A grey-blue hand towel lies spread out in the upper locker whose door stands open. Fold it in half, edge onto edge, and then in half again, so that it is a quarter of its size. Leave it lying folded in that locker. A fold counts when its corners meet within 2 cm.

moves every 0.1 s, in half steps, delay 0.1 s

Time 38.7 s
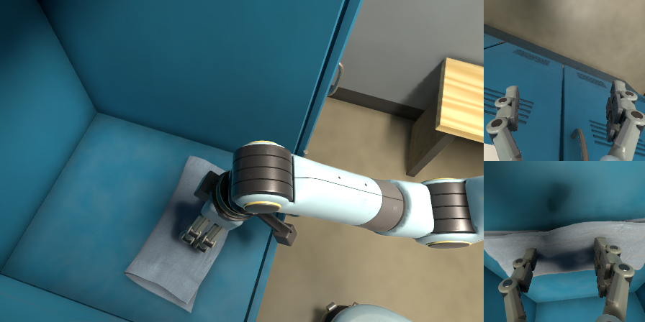C562 R490649303464593512457495410076e581632298 L515688164500600500504500400104e593637167

hold
hold
R502494502
R500482502
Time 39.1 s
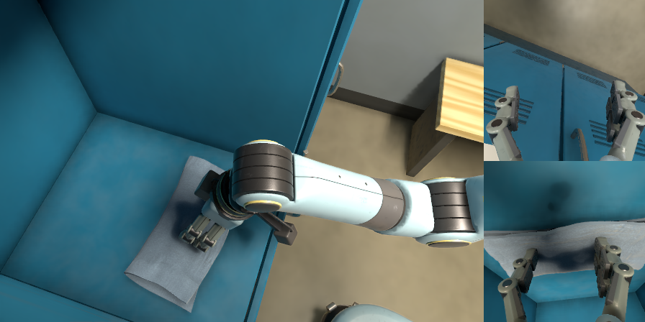C562 R490648304464593512457495410077e581632299 L515688164500600500504500400104e593637167

R496478500500494500500
R490478496500486500500
R484484494500476502500
R480492492502468502500
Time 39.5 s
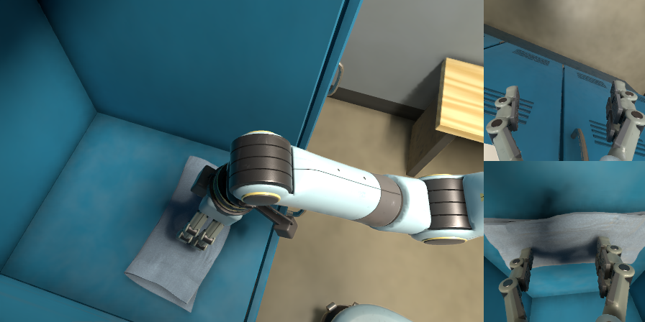C562 R489644303463593510463495407080e579631299 L515688164500600500504500400104e593637167

R480498492500464502500
R478496490500464502500
R478496490500464502500
R480498490500466504500
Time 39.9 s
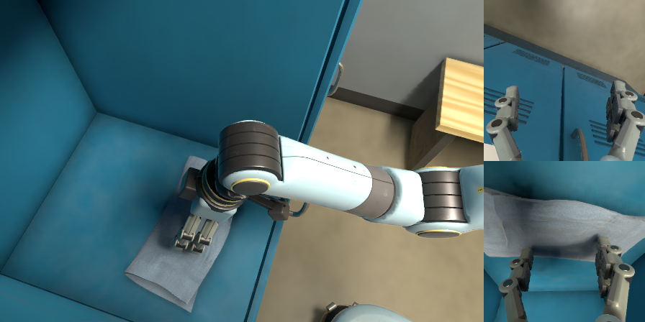C562 R484644301461592501488496401080e577628301 L515688164500600500504500400104e593637167

R484500494500470504500
R490502496500476502500
R492510496500484502500
R494518496
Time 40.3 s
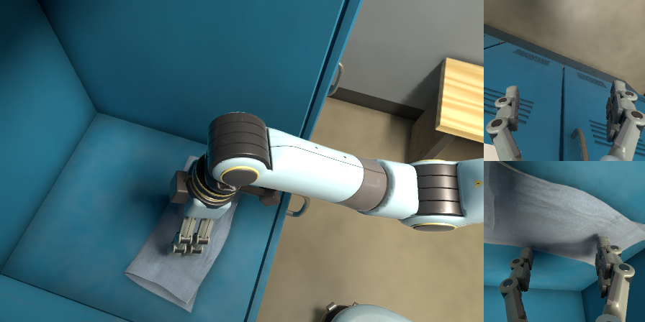C562 R481644300461592494508497400080e575627303 L515688164500600500504500400104e593637167

R498522498
R502520500
R502512500
hold
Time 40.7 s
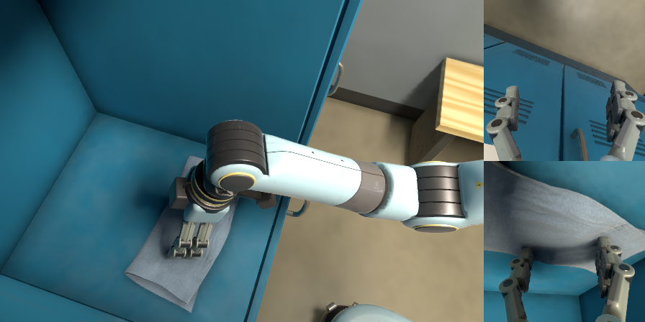C562 R480648299460591493510497401080e576627303 L515688164500600500504500400104e593637167

hold
R500504500
R502506500
hold
R500506500
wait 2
